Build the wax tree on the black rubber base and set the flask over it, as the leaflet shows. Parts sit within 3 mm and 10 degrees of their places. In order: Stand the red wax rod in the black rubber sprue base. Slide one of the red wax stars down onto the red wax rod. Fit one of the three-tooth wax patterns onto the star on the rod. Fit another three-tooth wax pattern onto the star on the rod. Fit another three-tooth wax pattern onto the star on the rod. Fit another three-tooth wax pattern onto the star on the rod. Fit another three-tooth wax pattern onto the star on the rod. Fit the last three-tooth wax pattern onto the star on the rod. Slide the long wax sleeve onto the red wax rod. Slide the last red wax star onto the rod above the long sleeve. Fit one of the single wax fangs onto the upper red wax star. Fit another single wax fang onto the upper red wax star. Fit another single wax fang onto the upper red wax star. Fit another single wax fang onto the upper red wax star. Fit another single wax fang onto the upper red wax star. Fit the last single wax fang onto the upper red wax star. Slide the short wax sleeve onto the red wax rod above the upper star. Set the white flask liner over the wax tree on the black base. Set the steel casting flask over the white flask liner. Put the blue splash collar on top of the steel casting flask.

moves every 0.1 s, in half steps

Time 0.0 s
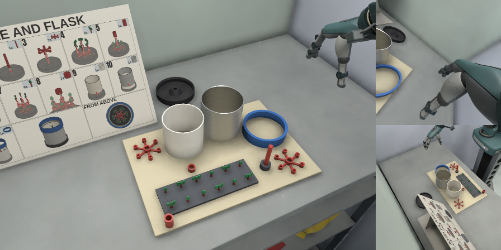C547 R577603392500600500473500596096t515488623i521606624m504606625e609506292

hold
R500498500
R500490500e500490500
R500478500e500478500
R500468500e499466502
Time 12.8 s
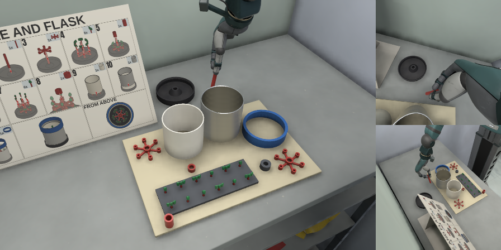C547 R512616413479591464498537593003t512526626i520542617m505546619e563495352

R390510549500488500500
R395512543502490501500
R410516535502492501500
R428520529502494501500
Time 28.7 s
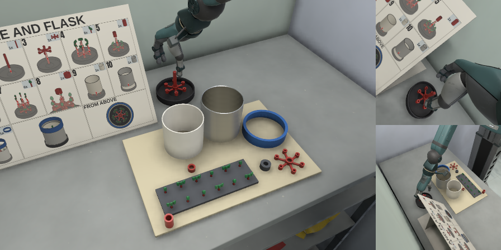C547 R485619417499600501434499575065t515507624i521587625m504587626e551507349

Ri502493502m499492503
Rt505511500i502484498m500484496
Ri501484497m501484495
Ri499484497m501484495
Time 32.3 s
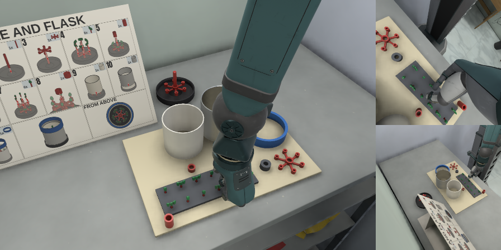C547 R514633333470579553539561431005t521520624i520539614m506540563e537490315

R504520495
R503506500500498500500
hold
hold
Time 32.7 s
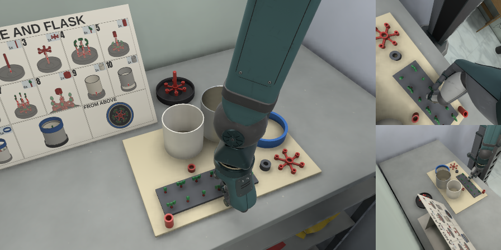C547 R515637332468580551543560433005t521520624i520539614m506540563e535492316

R499512502t500501500
R497524500
R499526502
R499520502
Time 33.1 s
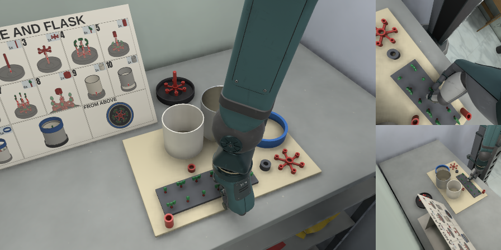C547 R515640332468580551543560432004t521521624i520539614m506540563e534495316

R500510500
R500504500
hold
hold
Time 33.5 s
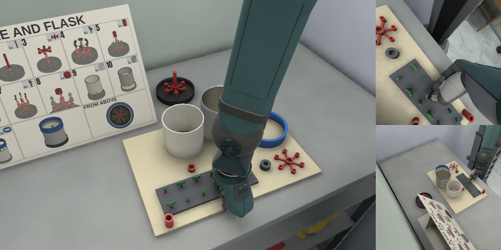C547 R515642333468580551543560432004t521521624i520539614m506540563e533496317

hold
Rt499503500
Rt498502500
Rt499502500
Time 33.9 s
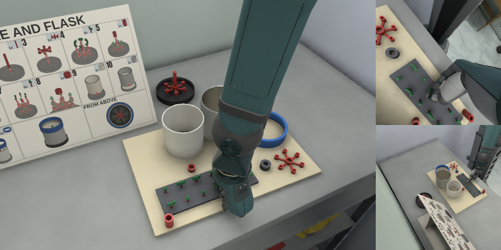C547 R515642333468580551543560432002t520523624i520540614m506540563e533496317

Rt499502500
Rt500502500
Rt500502500
Rt501502500
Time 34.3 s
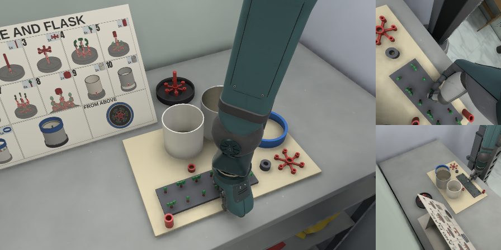C547 R515642333468580551543560432001t520524624i520540614m506540563e533496317

Ri500499500
hold
hold
Rt501502500
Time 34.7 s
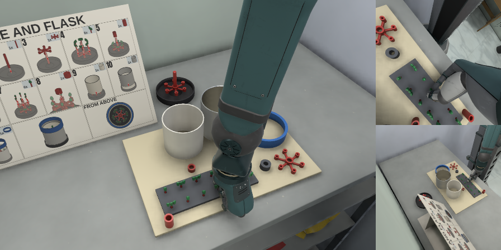C547 R515642333468580551543560432001t520524625i520539614m506540563e533496317

hold
R500496500
R500490500
R500488500
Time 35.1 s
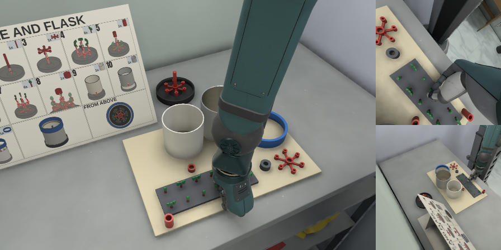C547 R514641333468580551543560432000t521525625i520539614m506540563e533495316

R503486500
R503480500
R500476500
R500484500
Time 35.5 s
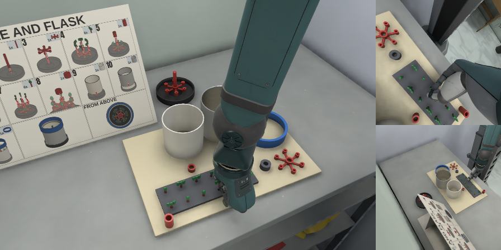C547 R515637332468580551543560432000t521525625i520540614m506540563e535492316

hold
hold
hold
R498484506
R496464515500502500500
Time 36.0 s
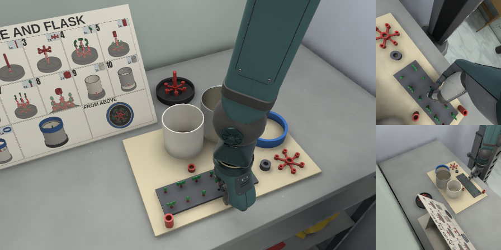C547 R515636333468580551543560432000t521525625i520540614m506540563e536490316

R493450531500504500500
R489442548500504500500
R483438569500504500500
R476438586500504500500
